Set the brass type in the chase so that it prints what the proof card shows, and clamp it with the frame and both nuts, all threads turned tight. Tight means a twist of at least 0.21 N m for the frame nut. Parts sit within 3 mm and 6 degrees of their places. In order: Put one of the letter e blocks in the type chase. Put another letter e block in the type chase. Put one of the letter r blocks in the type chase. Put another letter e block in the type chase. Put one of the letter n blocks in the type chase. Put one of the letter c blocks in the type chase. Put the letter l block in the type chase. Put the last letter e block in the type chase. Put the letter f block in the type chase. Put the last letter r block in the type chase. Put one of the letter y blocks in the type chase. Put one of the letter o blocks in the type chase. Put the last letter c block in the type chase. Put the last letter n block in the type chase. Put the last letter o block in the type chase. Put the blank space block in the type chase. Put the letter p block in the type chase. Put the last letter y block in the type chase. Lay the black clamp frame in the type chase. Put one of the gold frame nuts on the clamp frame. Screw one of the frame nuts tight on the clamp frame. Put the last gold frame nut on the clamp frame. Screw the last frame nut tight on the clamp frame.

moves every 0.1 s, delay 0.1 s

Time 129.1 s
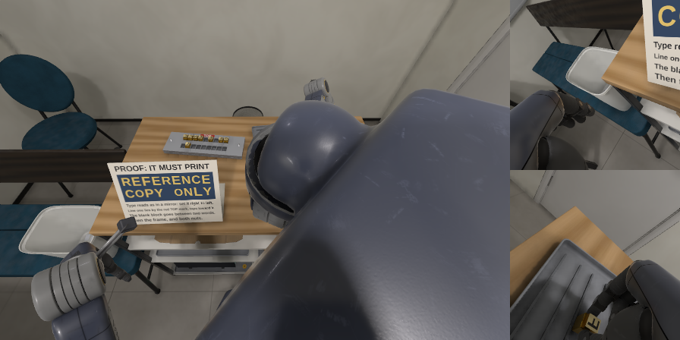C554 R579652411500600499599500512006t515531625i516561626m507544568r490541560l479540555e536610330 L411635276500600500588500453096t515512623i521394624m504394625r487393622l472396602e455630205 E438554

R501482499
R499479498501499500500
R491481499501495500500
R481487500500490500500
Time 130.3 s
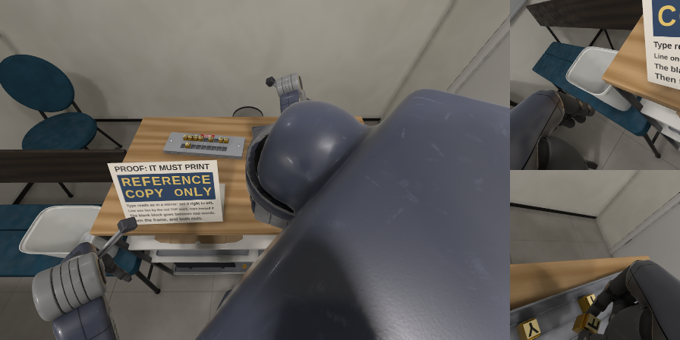C554 R538640414500600500562500578006t515532625i516561626m507544568r490541560l479540555e528620321 L411635276500600500588500453096t515512623i521394624m504394625r487393622l472396602e455630205 E438554

R448499502500469500500
R449499502500470501500
R448500503500470501500
R448501502500469501500
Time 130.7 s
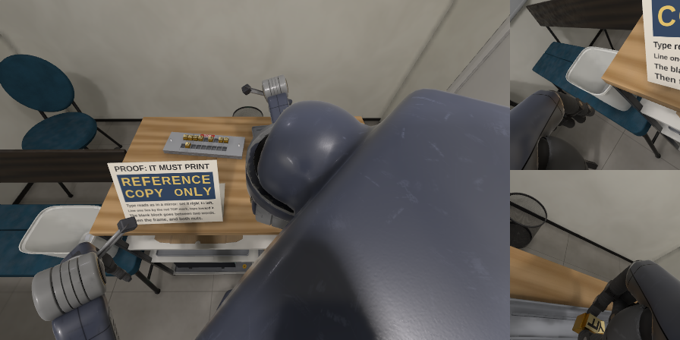C554 R514640415501600499519500598006t515532625i516561626m507544568r490541560l479540555e527621320 L411635276500600500588500453096t515512623i521394624m504394625r487393622l472396602e455630205 E438554

R450501502500470501500
R454502502501472501500e499494509
R461503502501476501500
R469504501500480501500
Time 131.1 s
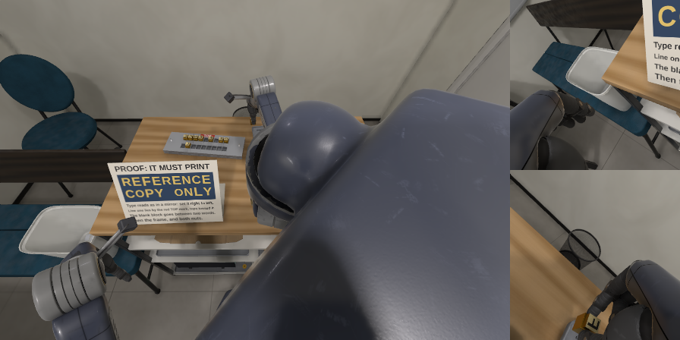C554 R494642417500600500477500597006t515532625i516561626m507544568r490541560l479540555e526619324 L411635276500600500588500453096t515512623i521394624m504394625r487393622l472396602e455630205 E438554

R479504500500484500500t502506498m500500499
R488505500501488500500
R495512499500494501500
R499518498
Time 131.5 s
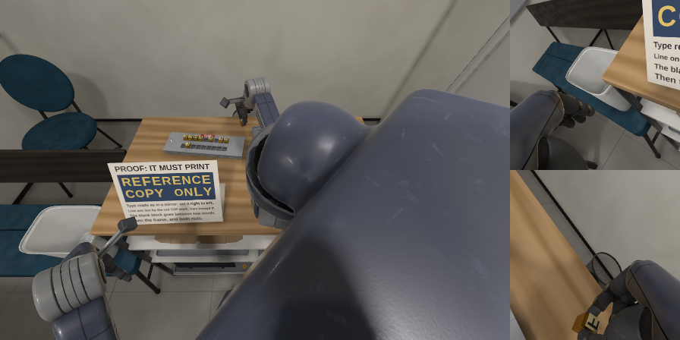C554 R487644417501600500459500591006t516532624i516561626m507544567r490541560l479540555e525618325 L411635276500600500588500453096t515512623i521394624m504394625r487393622l472396602e455630205 E438554

R500518498
R501514499501500500500
R501509499
R500506499
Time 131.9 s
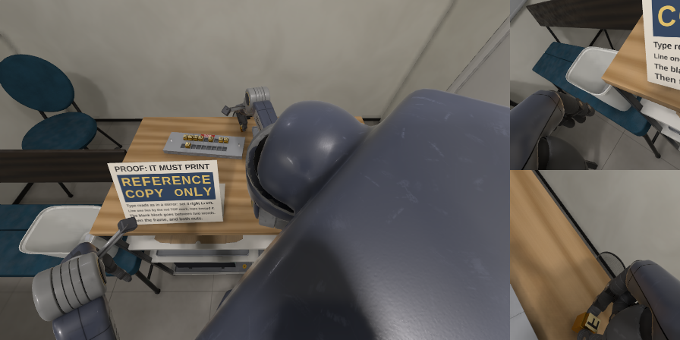C554 R487652417500600500459500591006t516532624i516561626m507544567r490541560l479540555e525619323 L411635276500600500588500453096t515512623i521394624m504394625r487393622l472396602e455630205 E438554

R500503499
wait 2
Rt500503499i500497499
Rt500499500i500499500
Rt500498500i500502500
Rt500497500i500503500
Rt500496500i500504500
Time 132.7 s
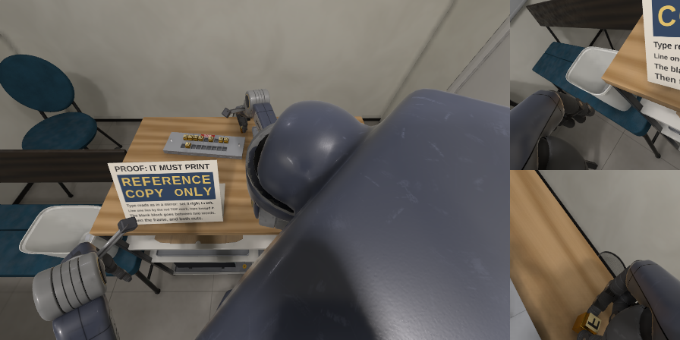C554 R487653417500600500459500591007t516530624i516561626m507544567r490541560l479540555e524620323 L411635277500600500588500453096t515512623i521394624m504394625r487393622l472396602e455630205 E438554

Rt500495500i500506500m500500502r500500501l500500501
Rt500497500r500500502l500500502
Ri499503500m500500502r500500503
Rt499500500m500500502r500500503l500500502
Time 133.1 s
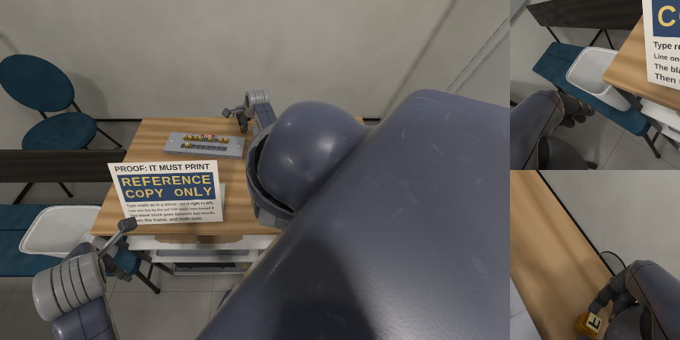C554 R487653417500600500459500591015t516525624i516567626m507544569r490541561l478540555e524620323 L411635276500600500588500453096t515512623i521394624m504394625r487393622l472396602e455630205 E438554

Rm500500502l500500502
R501497499m500500502r500500502
R501492499m500500502
R500485499m500500502r500500502l500499501
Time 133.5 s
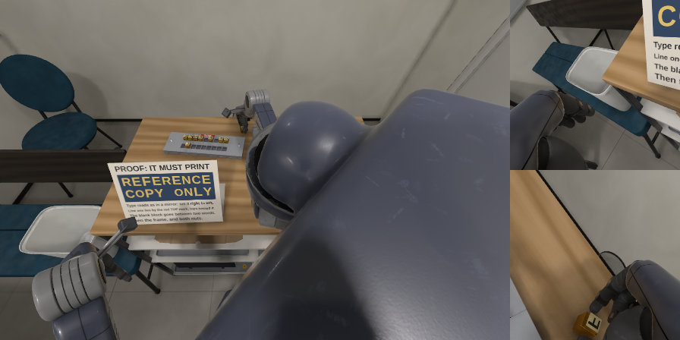C554 R487653417500600500459500591016t515525624i515568626m507543571r490541564l478540558e524620323 L411635276500600500588500453096t515512623i521394624m504394625r487393622l472396602e455630205 E438554

R500480498m500500502r500499501
R500482498500502500500m499500502
R501490498500507500500l501500501
R501496498500512500500
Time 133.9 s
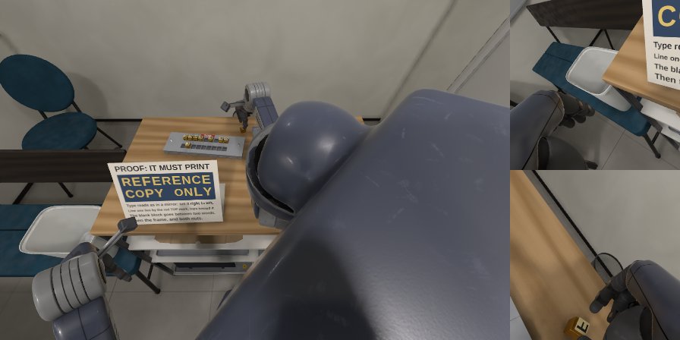C554 R487646417500600500462500592016t515525624i515568626m506543573r490540566l478539559e524619324 L411635276500600500588500453096t515512623i521394624m504394625r487393622l472396602e455630205 E438554

R501498498500516500500e497502499
R501498497500520500500
R501499496500524500500
R501498496500527500500
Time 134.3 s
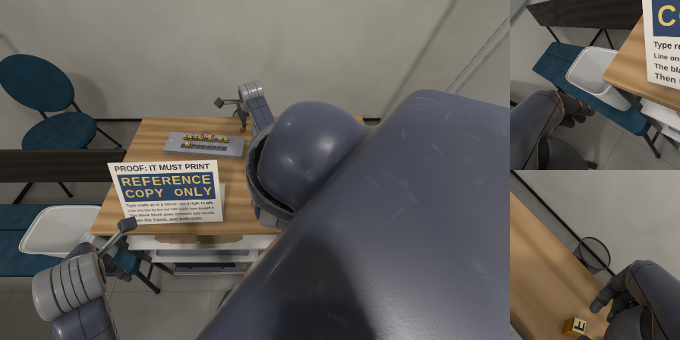C554 R487645416500600500483500599016t515525624i515568626m506543574r490540566l479539560e523619324 L411635276500600500588500453096t515512623i521394624m504394625r487393622l472396602e455630205 E438554

R502498496500529500500
R502498496500530500500
R501498496500530500500
R501498496500530499500e487491512
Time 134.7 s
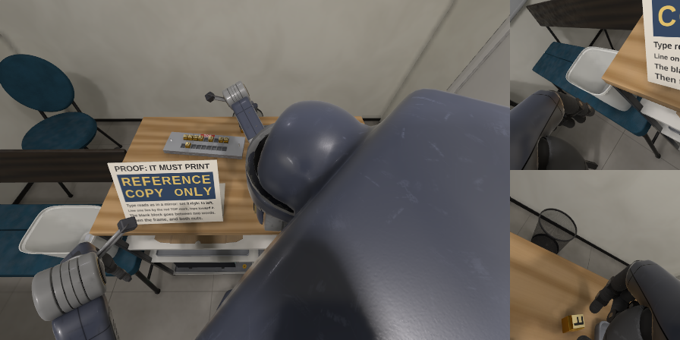C554 R488645415499600500532500595016t515525624i515569626m506543574r490540566l479539560e516619325 L411635276500600500588500453096t515512623i521394624m504394625r487393622l472396602e455630205 E438554

R502499496500530499500e487489514
R502498497500529500500
R501499496500528500500
R501499496500525500500
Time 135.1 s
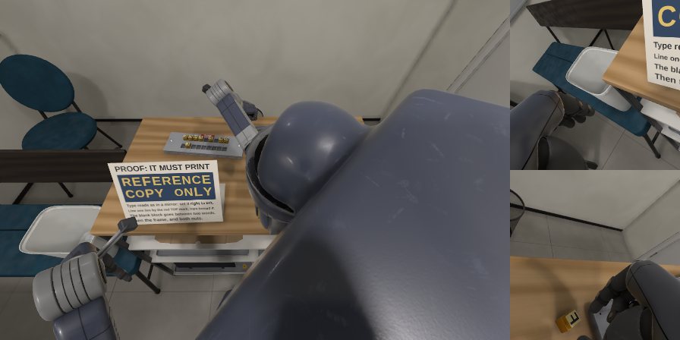C554 R488645414500600500570500571016t515525624i515569626m506543574r490540566l479539560e509615331 L411635276500600500588500453096t515512623i521394624m504394625r487393622l472396602e455630205 E438554

R501499497500522500500
R501499498500518500500
R501499498500513500500
R501500498500508500500
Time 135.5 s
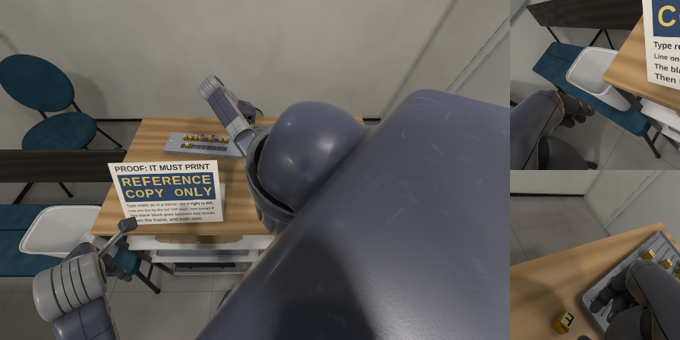C554 R489645413500600500588500548016t515525624i515569626m506543574r490540566l479539560e505611334 L411635276500600500588500453096t515512623i521394624m504394625r487393622l472396602e455630205 E438554

R500499499500504500500
R500499499
hold
hold
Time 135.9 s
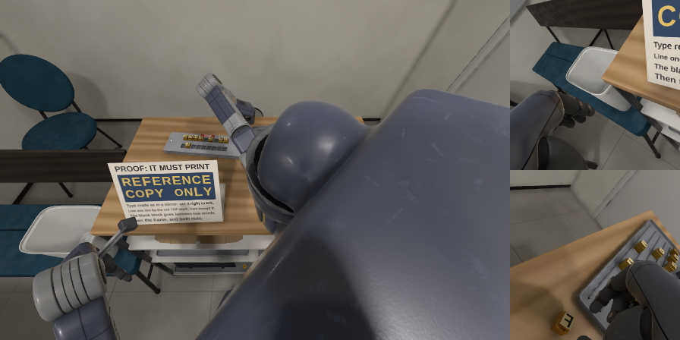C554 R489645413500600500591500541016t515525624i515569626m506543574r490540566l479539560e503610335 L411635276500600500588500453096t515512623i521394624m504394625r487393622l472396602e455630205 E438554

R498504505500501500500
R496509510500503500500
R496512509
R498513505
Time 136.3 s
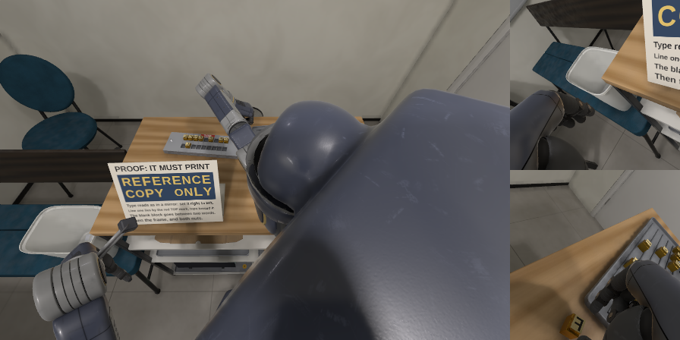C554 R487648416500600500592500538016t515525624i515569626m506543574r490540566l479539560e501608337 L411635276500600500588500453096t515512623i521394624m504394625r487393622l472396602e455630205 E438554

R500511501
R500508499
R500504498
hold
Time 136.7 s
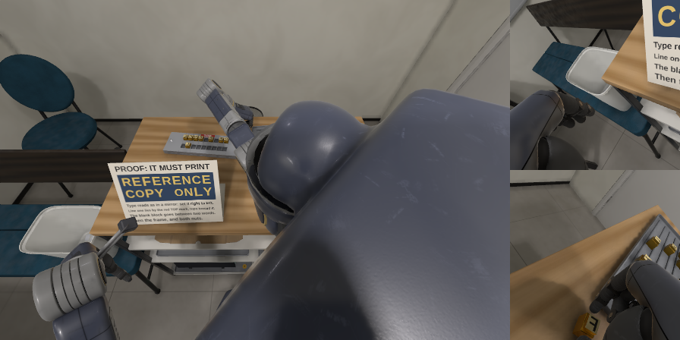C554 R487653417500600500592500538016t515525624i515569626m506543574r490540566l479539560e500607337 L411635276500600500588500453096t515512623i521394624m504394625r487393622l472396602e455630205 E438554

hold
Rt500504500i500494500
Rt500505500
Rt500505500i500493500
Rt500504500i500495500
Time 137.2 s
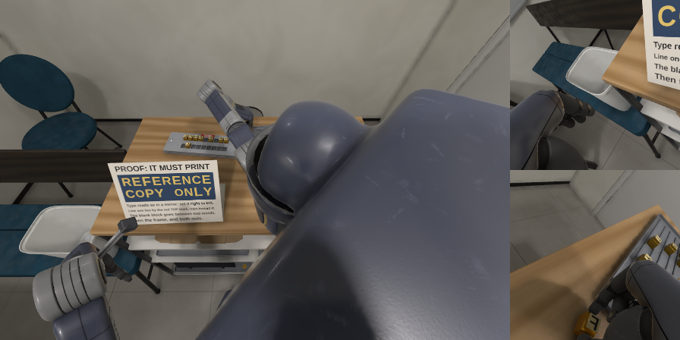C554 R487653417500600500592500538011t515528624i515565626m506543574r490540566l479539560e500607337 L411635276500600500588500453096t515512623i521394624m504394625r487393622l472396602e455630205 E438554

Rt501503499i501495498l500500499
Rt500504499i501494498m500500497r500500497l500500497
Rt500507498i501492498
Rr500500497
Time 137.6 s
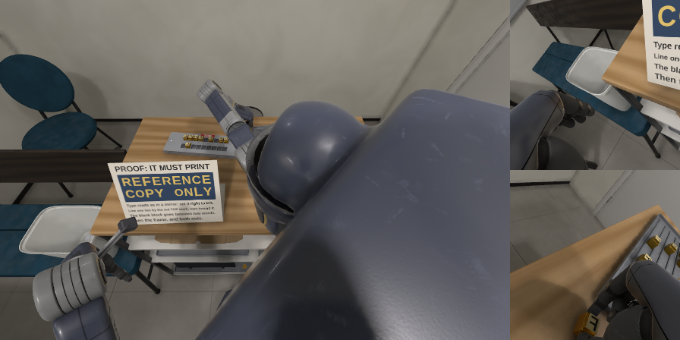C554 R487653417500600500592500538009t515528625i515562625m506543572r490540564l479539558e500607337 L411635276500600500588500453096t515512623i521394624m504394625r487393622l472396602e455630205 E438554

Rm500500497r500500497l500500498
hold
hold
R501494499t501507499m500500498r499501499l500501499
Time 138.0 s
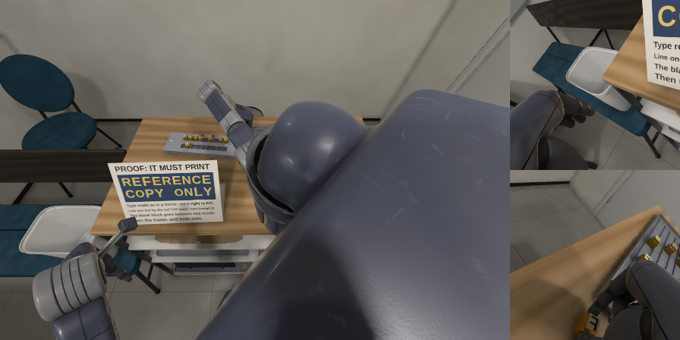C554 R487653417500600500592500538009t515529624i515562626m506544569r491540561l479539556e500607337 L411635276500600500588500453096t515512623i521394624m504394625r487393622l472396602e455630205 E438554

R501488499
R500482499
R500478498500499500500
R499482497500496501500
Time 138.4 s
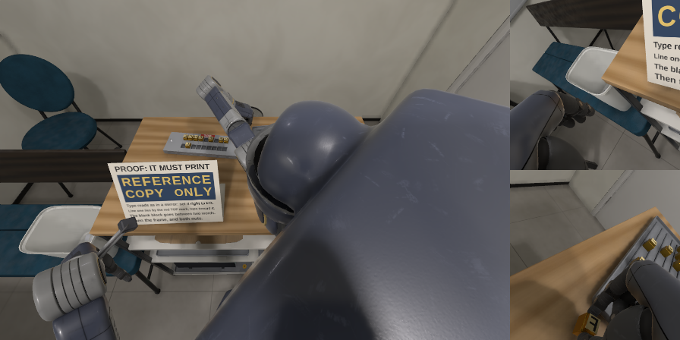C554 R487649417500600500592500538009t515529625i515562626m506544568r490540560l478540555e500606338 L411635276500600500588500453096t515512623i521394624m504394625r487393622l472396602e455630205 E438554

R496488496501491503500
R493492493501487504500
R490492490501485504500e512513490
R487492488502483504500
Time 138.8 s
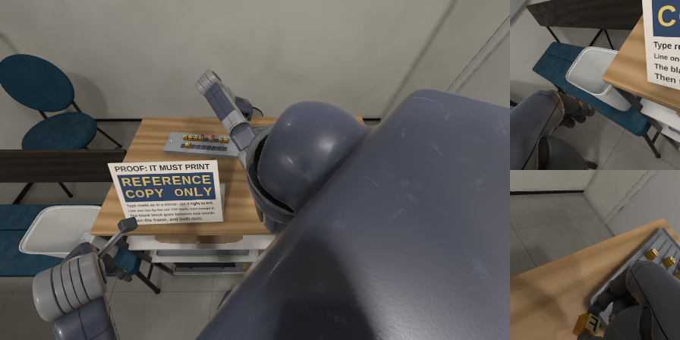C554 R484643415496600501585504552009t515529625i515562626m506544568r490540560l478540555e504611334 L411635276500600500588500453096t515512623i521394624m504394625r487393622l472396602e455630205 E438554

R485493487501483505500
R483494487500483505500
R484495487500483505500
R484496487500483505500
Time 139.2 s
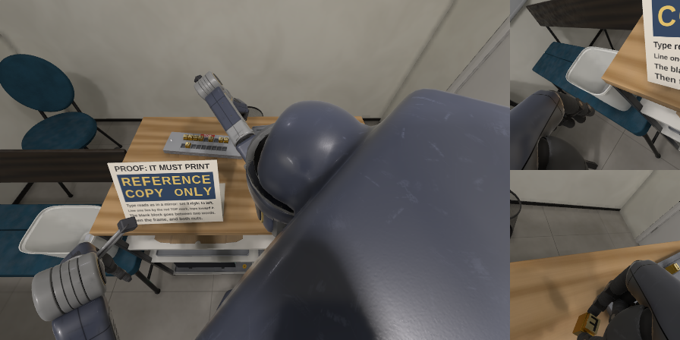C554 R477640410489599500568508573009t515529625i515562626m506544568r490540560l478540555e507616329 L411635276500600500588500453096t515512623i521394624m504394625r487393622l472396602e455630205 E438554

R484497487500483505500
R483497487499483505500
R483498488499484505500
R484500488499484505500
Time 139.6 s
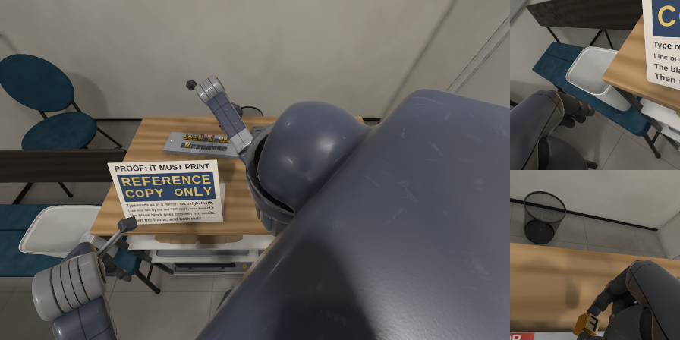C554 R470639405483598496549512586009t515529625i515562626m506544568r490540560l478540555e509618326 L411635276500600500588500453096t515512623i521394624m504394625r487393622l472396602e455630205 E438554

R486500489498483505500
R488502490498483505500
R491503492498484505500
R494503495498486504500
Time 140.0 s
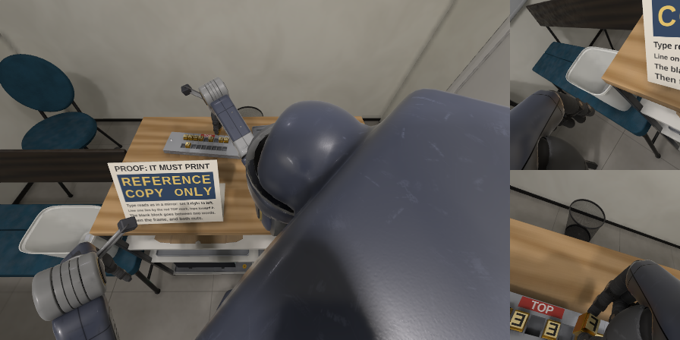C554 R463640401478597488524517595009t515529625i515562626m506544568r490540560l478540555e510620323 L411635276500600500588500453096t515512623i521394624m504394625r487393622l472396602e455630205 E438554

R497503497498489503500
R499501499499494502500
hold
hold
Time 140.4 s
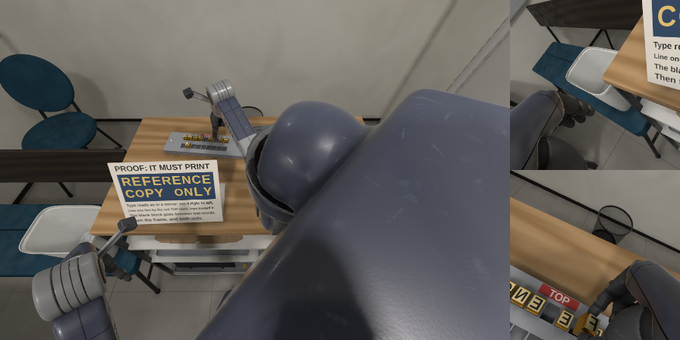C554 R461642399476595482508521598009t515529625i515562626m506544568r490540560l478540555e511621323 L411635276500600500588500453096t515512623i521394624m504394625r487393622l472396602e455630205 E438554

R501499498
R501500498
R500505499e503500499
R500510499e503501497
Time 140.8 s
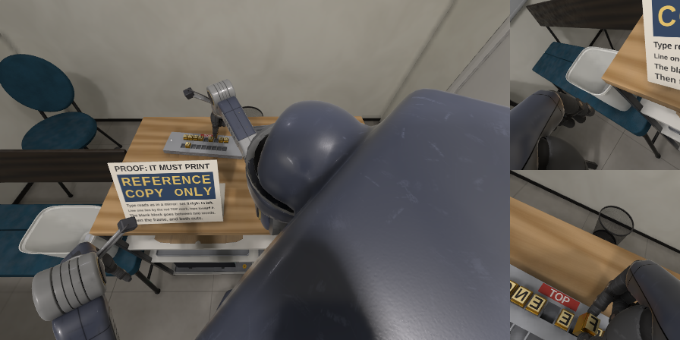C554 R461642399476595482508521598009t515529625i515562626m506544568r490540560l478540555e511621323 L411635276500600500588500453096t515512623i521394624m504394625r487393622l472396602e455630205 E438554

R500511499e502502496
R500509499501501500500
R501505499
R501503499
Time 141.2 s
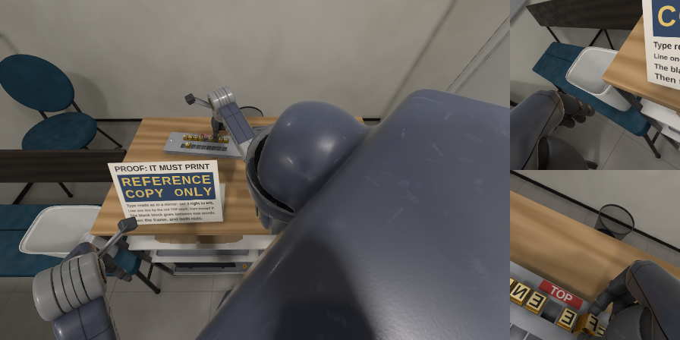C554 R461647399475595482508520598009t515529625i515562626m506544568r490540560l478540555e512622321 L411635276500600500588500453096t515512623i521394624m504394625r487393622l472396602e455630205 E438554

R503501500
R504499501501500499500
R501499499505500494500
R497500497509500487500
